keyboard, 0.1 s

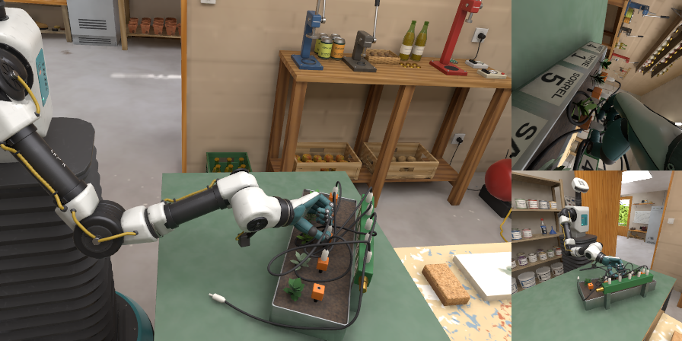R 236 599 699, 89 40 -23, 25 -2 97, 11, tips 17 29 106, 17 66 108, 6 44 73, -10 41 63, -21 39 59. Base. Camera 701, 5 54 84, 100 -9 0

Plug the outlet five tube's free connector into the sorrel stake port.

> z3 ring 0 -1 1
